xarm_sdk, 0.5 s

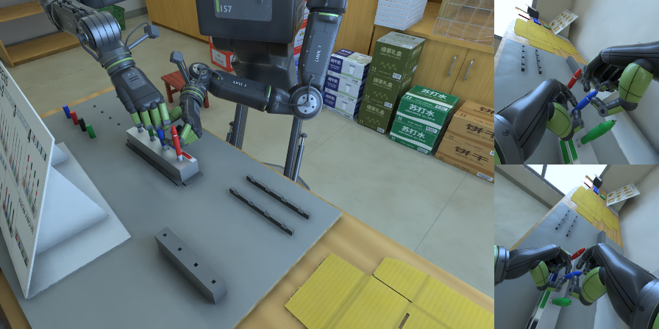R 468 -84 941, -4 2 -100, 49 87 -1, 7, tips 18 31 106, 18 63 108, 6 43 74, -10 40 66, -22 39 59. L 470 -85 898, 78 -48 -39, -52 -85 0, 1, tips 18 -35 106, 18 -56 108, 7 -45 62, -11 -43 56, -22 -41 51. Base. Camera 981 314 1361, -71 -26 -66, -32 95 -3
right.set_servo_cartesian([467.9, -83.7, 941.1, -179.7, -2.5, 150.9])
right.set_gripper_position(62)
right.move_thumb(17.7, 30.9, 106.3)
right.move_index(17.7, 62.5, 108.3)
right.move_middle(5.9, 43.3, 74.0)
right.move_ring(-10.3, 39.9, 66.1)
right.move_little(-21.7, 38.7, 59.3)
left.set_servo_cartesian([469.6, -84.6, 898.1, -179.7, -67.0, -31.9])
left.set_gripper_position(8)
left.move_thumb(17.7, -34.7, 106.1)
left.move_index(18.5, -56.2, 107.9)
left.move_middle(6.7, -45.0, 62.2)
left.move_ring(-10.5, -42.8, 56.2)
left.move_little(-21.9, -41.4, 51.0)
base.move(0.0, 0.0, 0.0)

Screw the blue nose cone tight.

right.set_servo_cartesian([467.1, -80.5, 941.5, -181.9, -1.2, 206.3])
right.set_gripper_position(65)
right.move_thumb(17.7, 30.5, 106.2)
right.move_index(17.6, 62.3, 108.2)
right.move_middle(5.7, 43.4, 74.3)
right.move_ring(-10.4, 39.9, 66.1)
right.move_little(-21.4, 38.7, 59.5)
left.set_servo_cartesian([469.9, -84.9, 897.8, -179.9, -67.0, -31.7])
left.set_gripper_position(4)
left.move_thumb(19.0, -46.5, 100.0)
left.move_index(21.6, -44.1, 100.7)
left.move_ring(-10.8, -43.1, 56.1)
left.move_little(-21.3, -40.9, 51.7)
base.move(-0.1, -0.1, 0.0)
